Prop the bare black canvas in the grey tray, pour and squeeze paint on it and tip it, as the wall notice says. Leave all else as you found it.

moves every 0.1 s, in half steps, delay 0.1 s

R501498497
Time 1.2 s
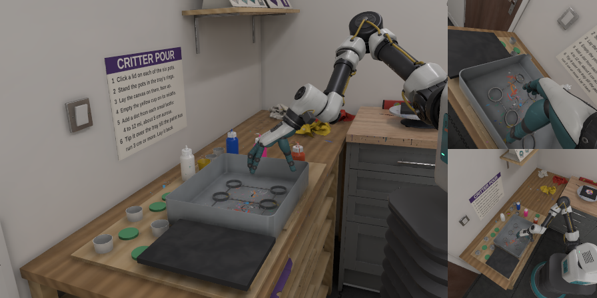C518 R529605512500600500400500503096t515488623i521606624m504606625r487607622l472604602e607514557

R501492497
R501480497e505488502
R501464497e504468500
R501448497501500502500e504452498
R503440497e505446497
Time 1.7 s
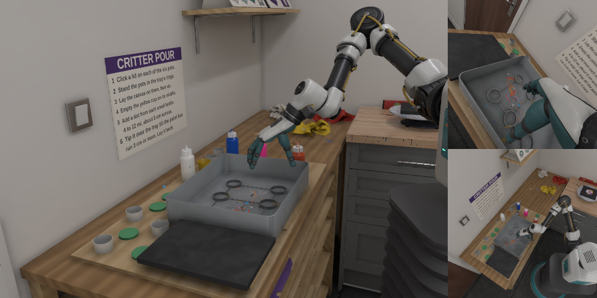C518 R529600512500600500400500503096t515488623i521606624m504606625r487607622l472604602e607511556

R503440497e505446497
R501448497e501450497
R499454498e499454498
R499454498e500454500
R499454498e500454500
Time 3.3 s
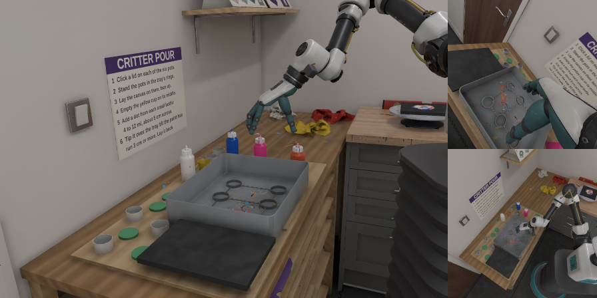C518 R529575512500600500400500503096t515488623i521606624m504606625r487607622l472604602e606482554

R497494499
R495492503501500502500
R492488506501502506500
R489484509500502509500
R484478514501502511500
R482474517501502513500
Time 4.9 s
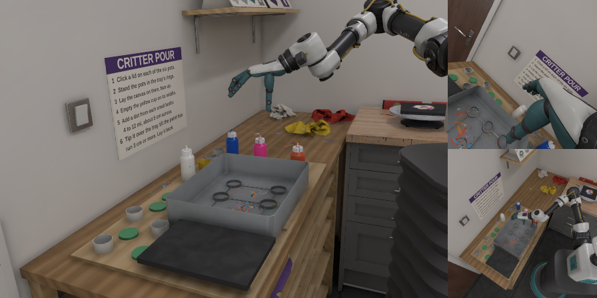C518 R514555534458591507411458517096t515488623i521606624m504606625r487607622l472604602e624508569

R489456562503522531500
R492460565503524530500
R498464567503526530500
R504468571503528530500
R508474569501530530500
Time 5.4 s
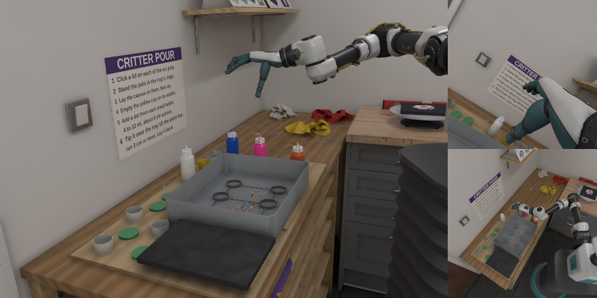C518 R511546550440578518428438531096t515488623i521606624m504606625r487607622l472604602e629524572

R513480567500532529500
R516486563499532527500e505614478
R520494559498534525500e498620468
R522502554496536524500
R524510548495536522500
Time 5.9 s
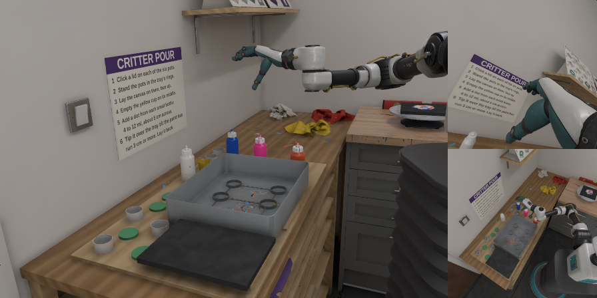C518 R515541568431563535456424547096t515488623i521606624m504606625r487607622l472604602e631551568

R525516539494536520500
R525522530494536516500
R525526521495536513500
R522528514498534510500
R518530510501534506500
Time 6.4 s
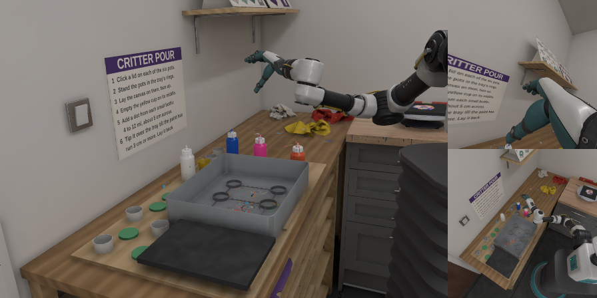C518 R521546579435554554485422561096t515488623i521606624m504606625r487607622l472604602e626576554

R514532507504536500500
R507532506505538497500
R498534501505536497500
R489534490505534497500
R481532478505530496500
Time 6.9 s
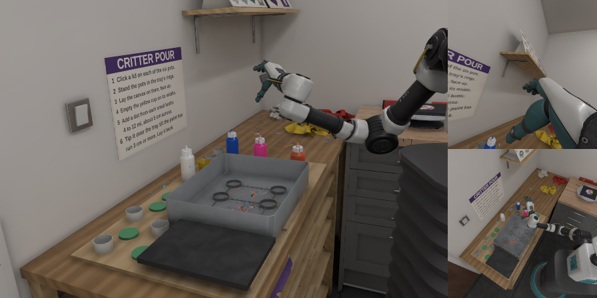C518 R525556582457551574507420560096t515488623i521606624m504606625r487607622l472604602e611593531

R475528465504526494500
R471524456503522492500
R469522446503520492500
R466520441502518490500
R469524442499516487500
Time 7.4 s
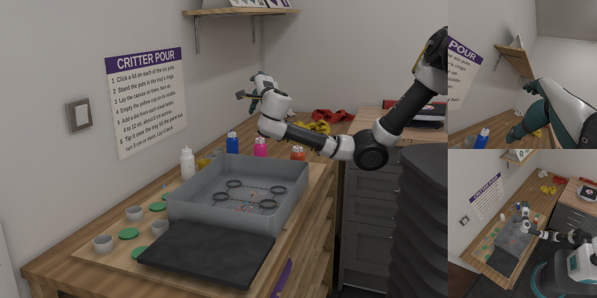C518 R518563572477551583514417555096t515488623i521606624m504606625r487607622l472604602e596595511

R476534447493516485500
R487546458487516486500
R498556468483518486500
R508560479478518486500
R515558484479518488500
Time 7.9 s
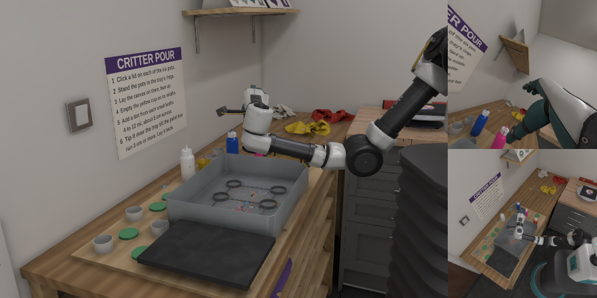C518 R514574562494559581513420559096t515488623i521606624m504606625r487607622l472604602e589593501

R518552487481516487500
R517542490484514490500
R514532492485512491500
R512522492490510493500
R510514493494506496500
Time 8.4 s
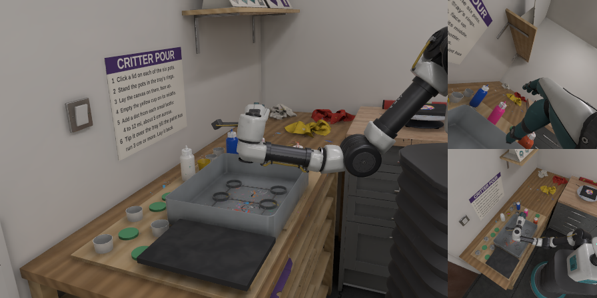C518 R518587559510570571514429569096t515488623i521606624m504606625r487607622l472604602e587592498

hold
hold
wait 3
R502494495
R504492494
hold
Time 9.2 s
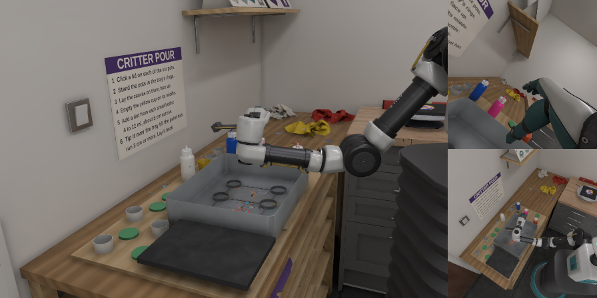C518 R520589558514572568514430570096t515488623i521606624m504606625r487607622l472604602e586592498

R504496498
hold
hold
hold
B502503499
B504509498
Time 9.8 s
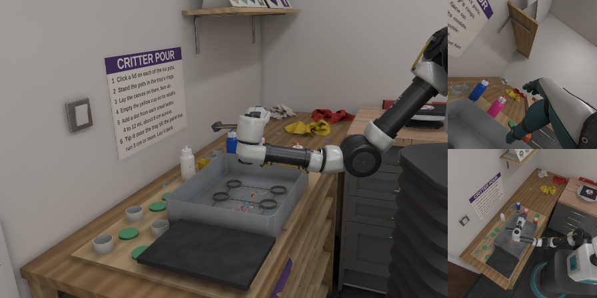C518 R520589558513572568514430570096t515488623i521606624m504606625r487607622l472604602e586592498

B507515497
B510521496
B513528494
B515533493
B518537492
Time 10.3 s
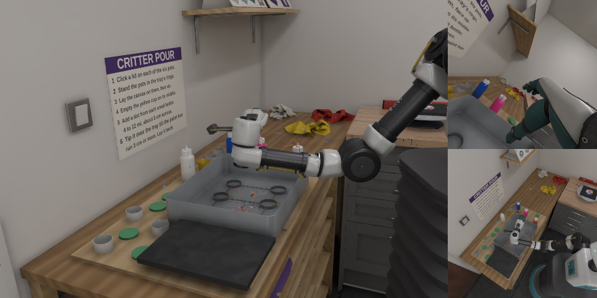C518 R517589549515572568516430570096t515488623i521606624m504606625r487607622l472604602e583592489

B520542491
B522547490
B524551489
B526554488
B527558488
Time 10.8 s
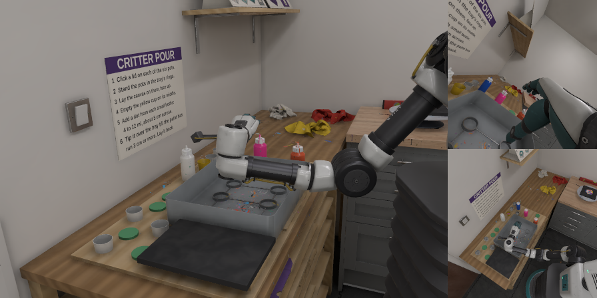C518 R508589530517572567518430569096t515488623i521606624m504606625r487607622l472604602e572592468

B529561487
B530562487
B531564486
B531566486
B532566486
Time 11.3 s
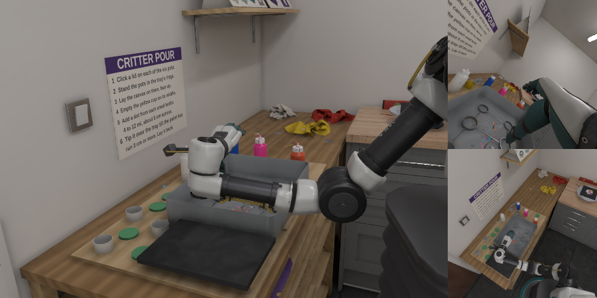C518 R493589500521572566522430568096t515488623i521606624m504606625r487607622l472604602e553592433

B532566486
B532566485
B530564486
B530562487
B529561487
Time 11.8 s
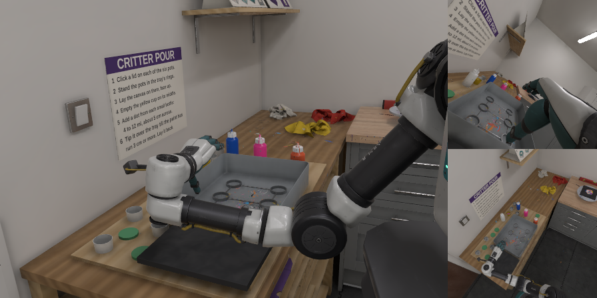C518 R478589473524572565526430567096t515488623i521606624m504606625r487607622l472604602e534592403

B528558487
B526556488
B524552489
B522547490
B521542491
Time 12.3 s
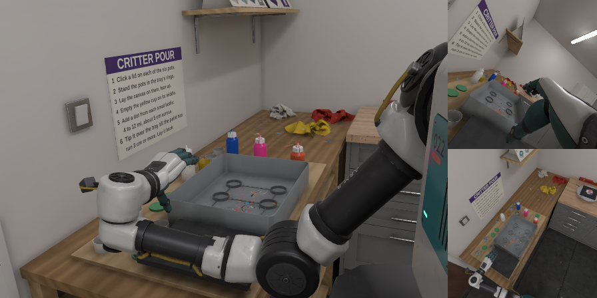C518 R465589453527572564528430566096t515488623i521606624m504606625r487607622l472604602e520592383

B518538492
B515533493
B513528494
B511522495
B508516496
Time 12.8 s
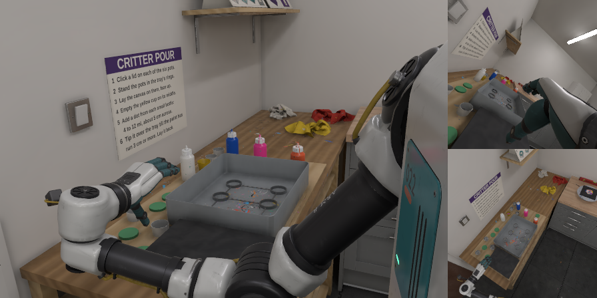C518 R456589439529572563530430565096t515488623i521606624m504606625r487607622l472604602e508592367

B505511498
hold
hold
hold
hold
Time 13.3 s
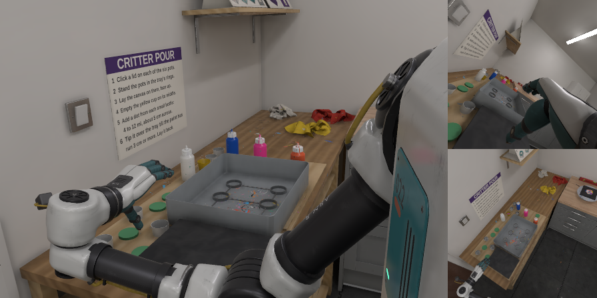C518 R455589437529572563531430565096t515488623i521606624m504606625r487607622l472604602e505592363

hold
hold
R512518488t500510501i500490501m500489500r500489500l500492504
R528544479t500512501i500488501m500488500r500488500l500491505
R542572467t500512501i500486501m500488500r500488500
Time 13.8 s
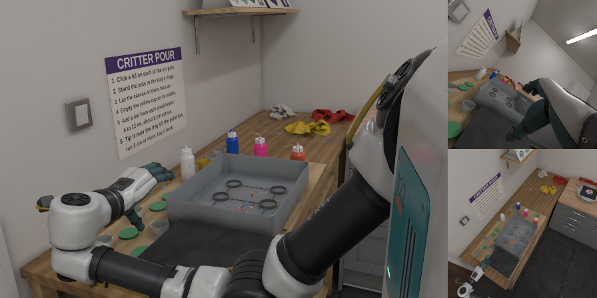C518 R456592436529572563530430565092t515493624i521600626m504601625r488601622l472601604e506593362

R549584462t500512500i500489500m500488500r500489500l501493503
R550590460t500513500i500488500m500488500r500488500l501491503
R546586461500498500500t500512500i500489500m500488500r500488500l501490502
R536566468t500512500i500489500m500488500r500488500l500487501
R527546477t500510500i500490500m500489500r500489500l500488500
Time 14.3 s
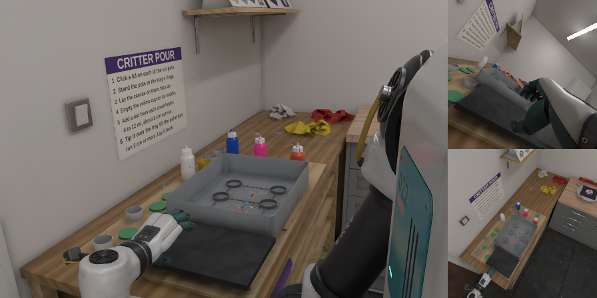C518 R467613427528572564530430565055t515512624i521581626m504582625r488583622l473586609e520602355

R514522487t501510499i500494499m500497499r500494500l500493500
Rt500501500i500496500m500496500r500496500
Rt500501500i500498500m500499500l500498500
Rt501517496i500489498m500493499
Rt500501500i500500499m500499500
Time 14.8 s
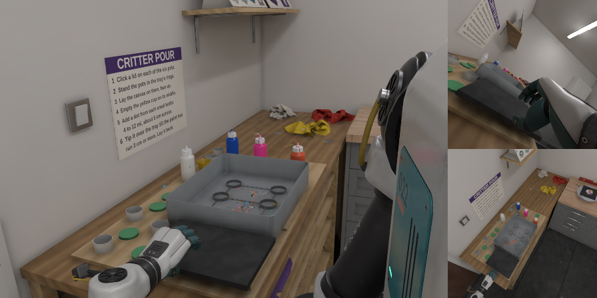C518 R469618425528572564530430565038t515520624i521572625m504574625r488574622l473576609e524603352

R502510504505500497500i500502500
R506538513513500494500
R509558520519500489500
R511564524525500488500
R512552525524500489500
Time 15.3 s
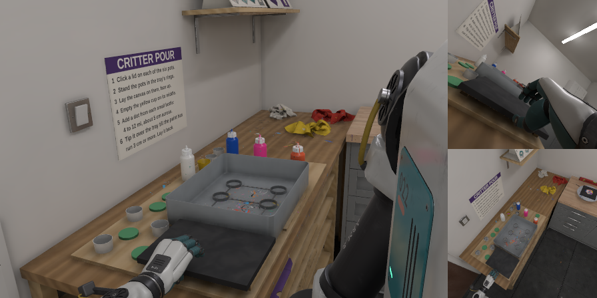C518 R471627429533562572525421556036t515521624i521572625m504573625r488573622l473575609e523603355

R514536526520500491500
R516518530513500494500
R518506534
R516498535
R517496532
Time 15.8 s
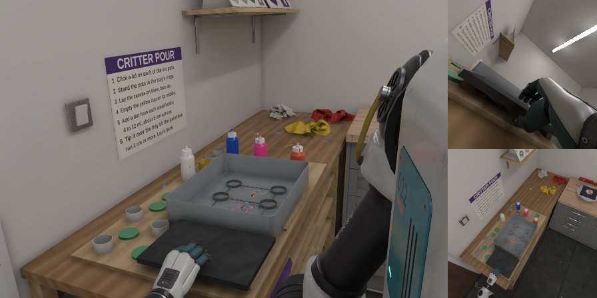C518 R474633437535553577522415548037t515521624i521572625m504573625r488573622l473575609e521601360

R513492523t500504500i500499500m500499500r500498500l500498500
R506486508t501514497i500494499m500497499r500494500l500495500
R502476499t501522495i500490498m500495499r500495500l500495500
R501468497498500501500t502528491i500487497m500493498
R502464499496500502500t501516495i500494498m500496499
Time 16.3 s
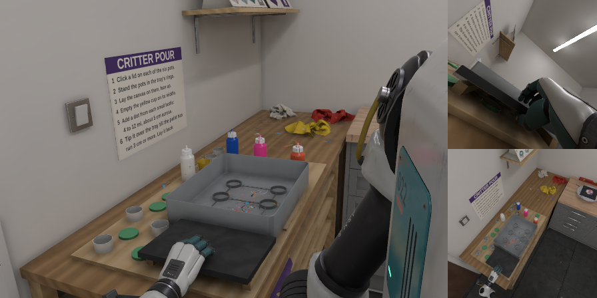C518 R476629441535553577522415549017t516534622i521565624m504568624r488568622l473570609e524602362

R503462501495500503500t502516494i499493498m500497499
R503460501495500503500t501514495i499491497
R503460501493500503500t502517494i499487497m500494499r500495500l500495500
R503464501493500503500i500486497m500493499
R502468504495500504500t502517494r500495500l500495500
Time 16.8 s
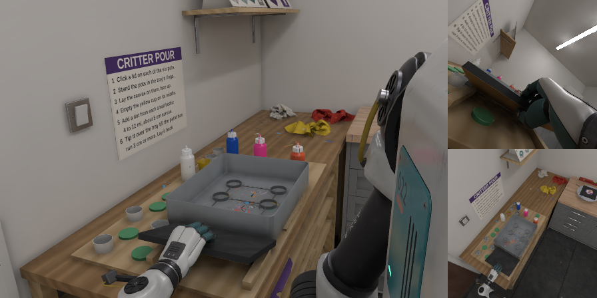C518 R477622442534558574524419553013t516537621i520564624m504565624r488566622l472568609e528603363

R501474502t502520493i500485496m500494499r500496500l500496500
R500484500498500501500t502521492m500494499r500496500
Rt502522491r500495498l500497500
R500494496t502524490i499485495m501493498r500495498l500497500
hold
Rr501497499
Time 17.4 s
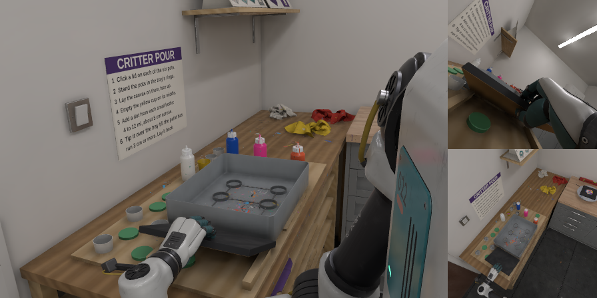C518 R477619443533560573525420555011t516536623i521562625m504562625r487562622l472561609e529603364

R503482501496500502500
R506462508491500504500
R510440517484502509500
R513428523479502512500
R515420528476500511500
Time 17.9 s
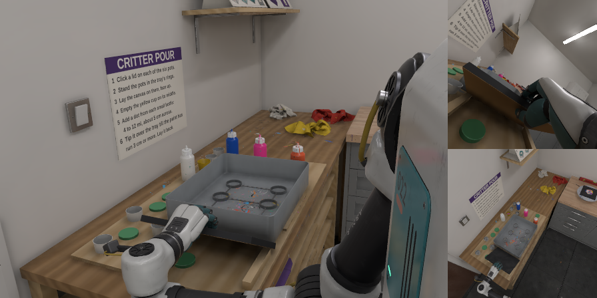C518 R478612446531567567528426561011t516536623i521561625m505562625r488562622l472561609e530602366

R517416532475500512500r500498499l501498499
R518410536476500511500
R519408537477500513500
R519408537479500512500
R520410539480502509500
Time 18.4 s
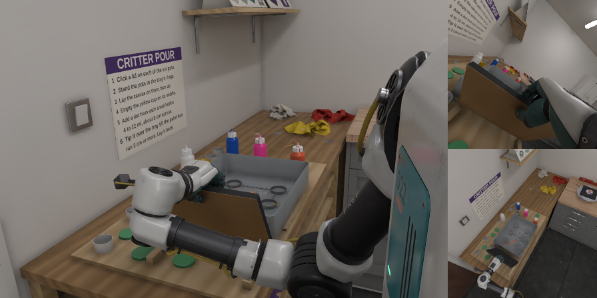C518 R482594455523583551534444576010t516536623i520561625m505561625r488561621l473561609e532597380

R518416534484502508500i500485494r500498499l500499500
R512430521491500504500
R508450507496500502500
hold
hold
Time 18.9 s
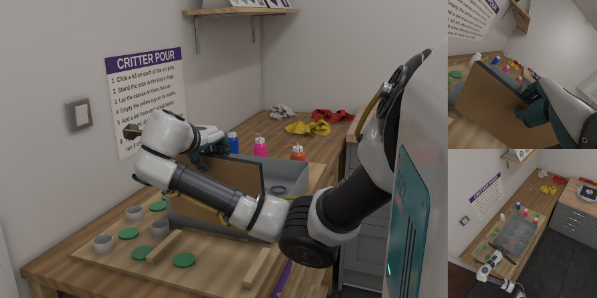C518 R485579461519589541537455581011t517536623i521562625m505561624r488560621l473561609e531588394

R500492496
hold
R498490496502498499500
R480484494502488499500
R457478489501478502500
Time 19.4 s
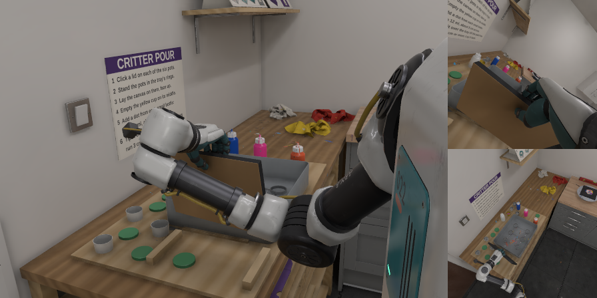C518 R485579461519589542536454581011t517536623i521562625m505561624r488560620l473560609e531587395

R433470484501466502500
R417464483500456500500t500525489i499484494
R408460483502450499500
R407460483503448501500
R407460485501448502500
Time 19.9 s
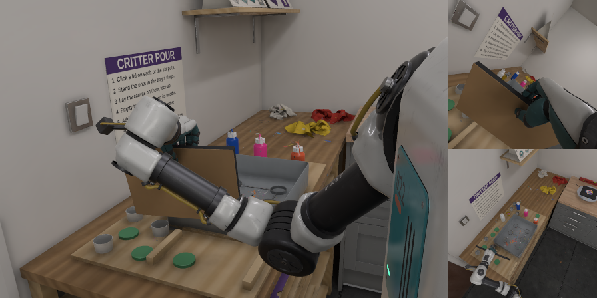C518 R465572458504589545506455589011t517536623i521562625m505561624r488560620l472560609e523588390

R407458485501448502500t500525489r500500501
R407458483501448502500
R405460484501448502500
R405460484501448502500r500497499
R405460484501448502500
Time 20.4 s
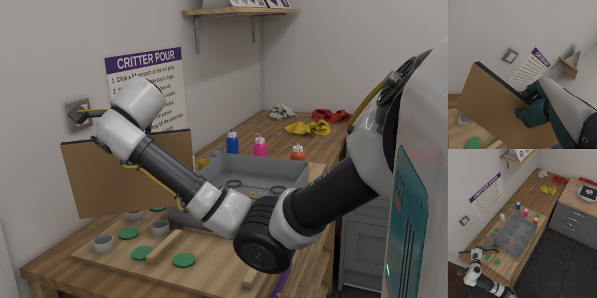C518 R440564455484589542468455583011t517536623i521562625m505561624r488561622l472561609e513584388

R405458484501446502500
R407458485501448502500
R406458486499448503500
R406458486499448503500
R410460486501450502500
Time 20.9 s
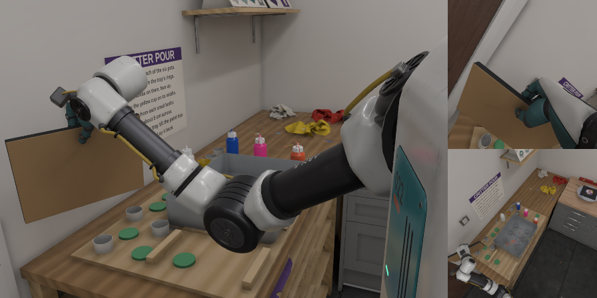C518 R415556452468590530435456561011t517536623i521562625m505561624r488560621l472561609e502575389

R421462486502456504500
R440470488500466504500
R458476491499476503500t499525489
R480482494501486502500
hold
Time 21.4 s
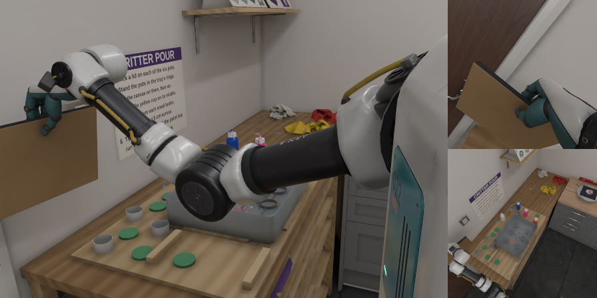C518 R398551450460590519420455539011t516536623i521562625m505561624r488560621l472561609e492561390

hold
hold
hold
hold
hold
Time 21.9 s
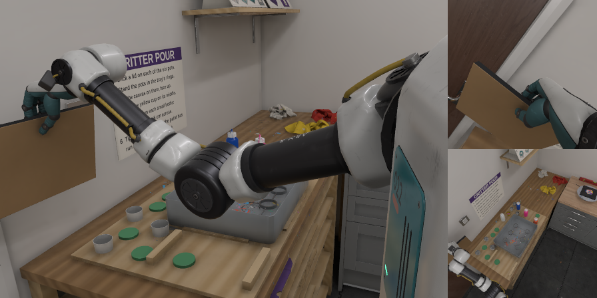C518 R398551450459589519419455538011t516536623i521562625m505561624r488560621l472561609e492560391

B499497499
B499493498
R505492497499500503500 B498488496
B497483494
B496479492
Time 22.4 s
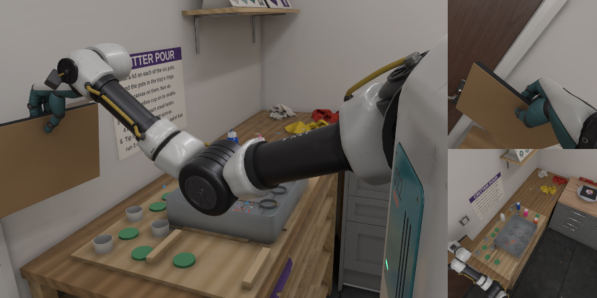C518 R400551454459589519420455539011t516536623i521562625m505561624r488560621l472561609e494560394

R506490499t499525488i500483493l501500500 B495474491
B494470489
B494467488
B493464487
B492460486
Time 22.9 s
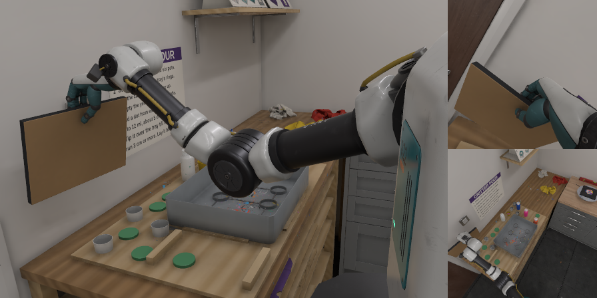C518 R416551476460589521422455543011t516535623i522561625m505561624r488560621l473562609e507560413

B492457484
B491455483
B491454483
B491453483
B490451482
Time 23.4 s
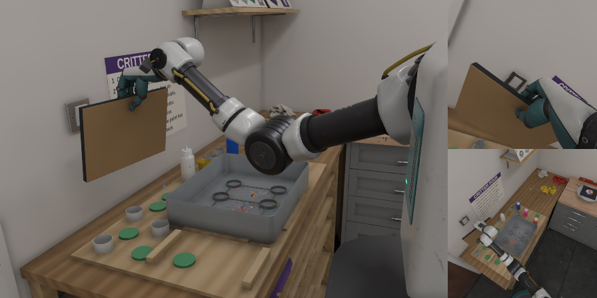C518 R436551503461589523424455547011t516535623i522561625m505561624r488560621l473562609e521560432

B490451483
B490451483
B491452483
B491453483
B491456484
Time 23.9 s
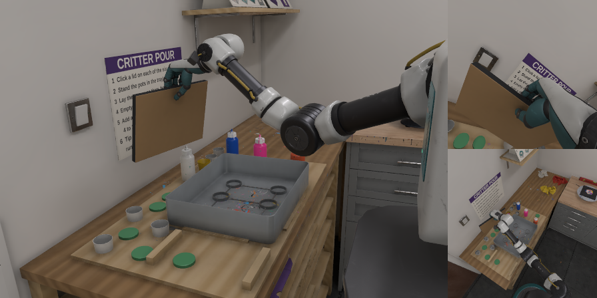C518 R462551533462589525427455552011t516535623i522561625m505561624r488560621l473562609e542560456

B491457484
Rr501498500l499499500 B492460485
B493463486
B494466488
B495470490
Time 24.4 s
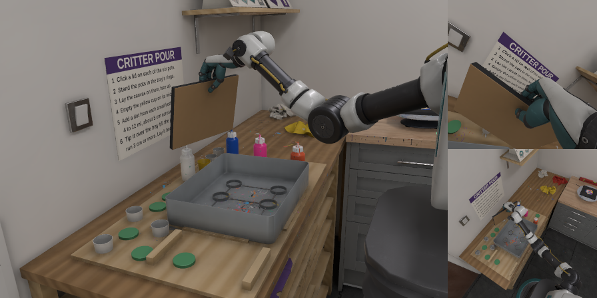C518 R488551559464589527431455556011t516535623i522561625m505561624r488560622l472562610e565560479

B495474491
B496479492
B497483493
Ri498484493r500497499l501498500 B498488496
B498492498
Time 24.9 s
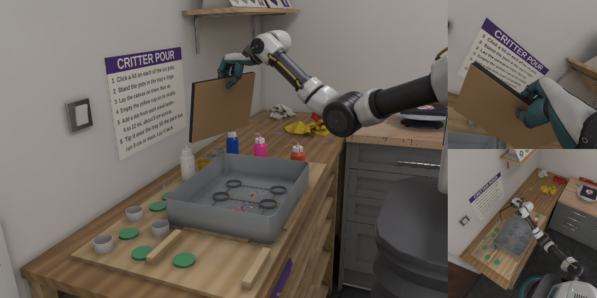C518 R499551570465589529432455558011t516535623i522561625m505561624r488560622l472562610e574560489

hold
B500496498
B501491496
B502485494
B502478493
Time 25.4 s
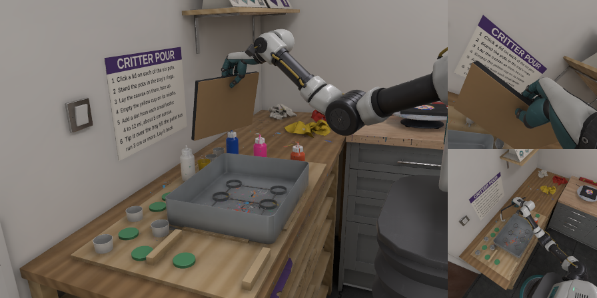C518 R503550574465589529433455558011t516536623i521562625m505561624r488560622l472561610e578560493

B502472491
B502466489
B503462487
B503458485
B503454484
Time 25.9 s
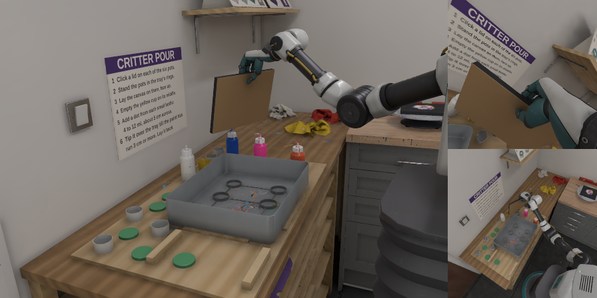C518 R518551593466589530435455561011t516535623i521562625m505561624r488560622l472561610e588560506

B503450483
B503449482
B504447481
B504445481
B503445481
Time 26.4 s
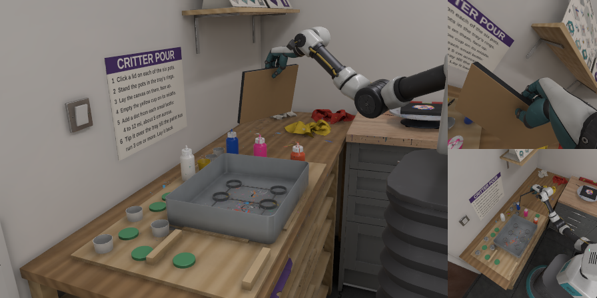C518 R545551623468589533439455565011t516535623i521562625m505561624r488560622l472561610e608560531

B503445481
B504446481
B504447482
B503450483
B503454484
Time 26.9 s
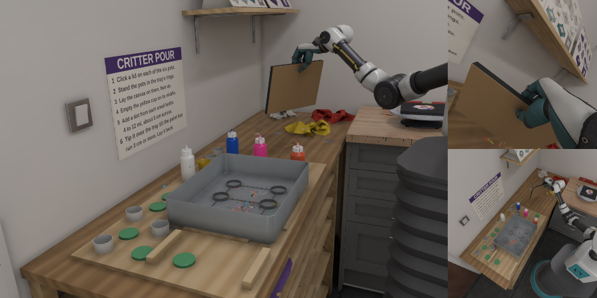C518 R575551652471589535444455570011t516535623i521562625m505561624r488560622l472561610e632560556

B503457485
B503461486
B502466488
B502471490
B502477492
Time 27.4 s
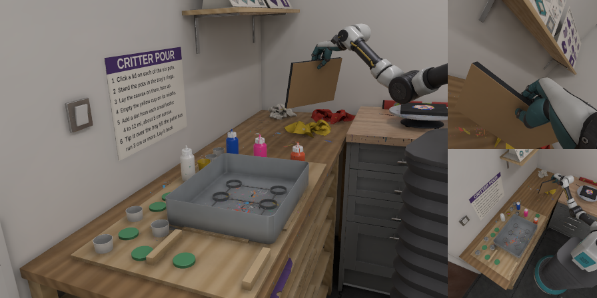C518 R600551673473589536448455572011t516535623i521562625m505561624r488560622l472561610e654560576

B501483494
B501489496
Rt501526488m499495497r500497499l501500500
hold
hold
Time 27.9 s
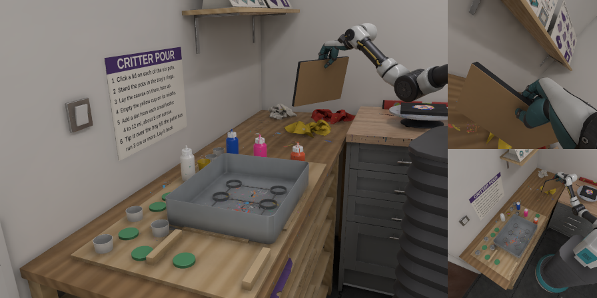C518 R606551678473589536449455573011t516536623i521562625m504561624r488560622l473562610e658560580

hold
Rm500496498l499499499
hold
hold
hold
